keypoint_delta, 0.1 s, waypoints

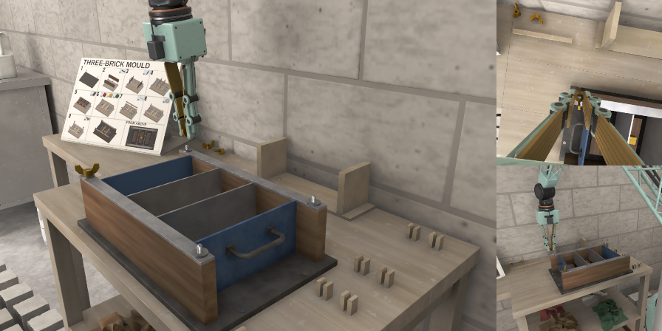R -143 275 995, 8 99 8, 68 0 -74, 17. Base. Camera 448, -1 35 94, 100 2 0

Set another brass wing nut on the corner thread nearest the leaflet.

R494505486504501489494501500
